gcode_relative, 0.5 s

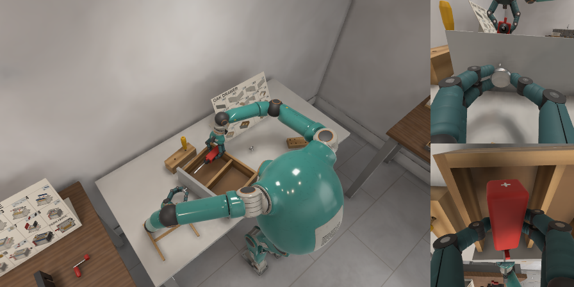R 463 113 141, -6 29 -95, -97 -24 -1, 34, tips 0 -21 142, 12 30 148, -12 30 148. L 399 365 69, 24 -97 -2, -97 -24 1, 20, tips 0 19 144, 12 -19 146, -12 -18 145. Base. Camera -252 625 1403, 48 -35 -80, -61 -79 -2

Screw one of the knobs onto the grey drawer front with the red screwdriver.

T1 G91 G1 X0.2 Y-1.0 Z-15.7 A0.2 B-0.1 C0.0 S19.7
T2 G91 G1 X0.1 Y0.0 Z-0.4 A0.0 B0.0 C0.0 S5.0
